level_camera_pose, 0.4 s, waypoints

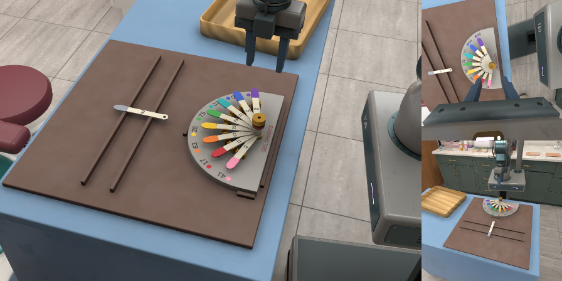R 109 557 749, 1 100 0, 94 -1 -35, 45. Camera 1657, 1 71 70, 100 -2 0
R527639437501600500594499465045

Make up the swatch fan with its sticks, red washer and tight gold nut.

done
